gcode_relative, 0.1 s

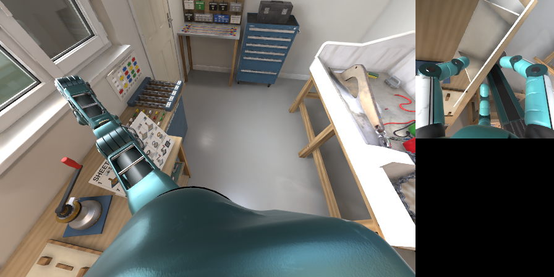R 612 270 314, -13 -19 -97, -51 -83 23, 60, tips 0 -38 152, 33 19 153, -33 19 152. Base. Camera 97 -24 832, 53 -19 -83, -33 -94 0

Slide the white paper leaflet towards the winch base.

G91 G1 X5.5 Y-9.1 Z-2.2 A-0.1 B0.1 C-0.7 S60.6
